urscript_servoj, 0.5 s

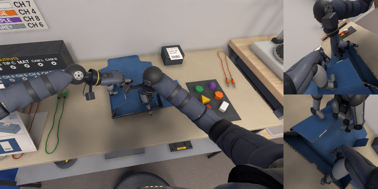R joints 32 18 -43 103 30 -102 34, 461 -84 38, -41 -9 -91, 89 20 -42, 62, tips 15 -7 124, 15 96 126, 7 43 74, -10 40 66, -21 39 59. L joints 67 38 -86 94 100 -33 -36, 526 14 103, 7 -28 -96, -24 93 -28, 28, tips 17 -18 106, 16 -77 107, 6 -44 74, -10 -40 66, -22 -39 59. Torso joints 755. Camera 120 -11 617, 58 -9 -81, -15 -99 0
servoj([0.5609, 0.3165, -0.7429, 1.7898, 0.5175, -1.7873, 0.5875]) # right
rq_move(91) # right
set_thumb([0.015, -0.007, 0.124]) # right
set_index([0.015, 0.096, 0.126]) # right
set_middle([0.007, 0.043, 0.074]) # right
set_ring([-0.010, 0.040, 0.066]) # right
set_little([-0.021, 0.039, 0.059]) # right
servoj([1.1759, 0.6687, -1.5013, 1.6481, 1.7446, -0.5701, -0.6224]) # left
rq_move(181) # left
set_thumb([0.017, -0.018, 0.106]) # left
set_index([0.016, -0.077, 0.107]) # left
set_middle([0.006, -0.044, 0.074]) # left
set_ring([-0.010, -0.040, 0.066]) # left
set_little([-0.022, -0.039, 0.059]) # left
set_torso([0.755])

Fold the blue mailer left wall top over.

servoj([0.5635, 0.3149, -0.7425, 1.7546, 0.5212, -1.7688, 0.5727]) # right
rq_move(138) # right
set_thumb([0.015, 0.007, 0.127]) # right
set_index([0.015, 0.099, 0.126]) # right
servoj([1.2037, 0.5390, -1.5963, 1.5214, 1.6280, -0.6229, -0.5088]) # left
rq_move(179) # left
set_thumb([0.017, -0.016, 0.106]) # left
set_index([0.016, -0.078, 0.107]) # left
set_ring([-0.011, -0.040, 0.066]) # left
set_little([-0.022, -0.039, 0.060]) # left
set_torso([0.753])
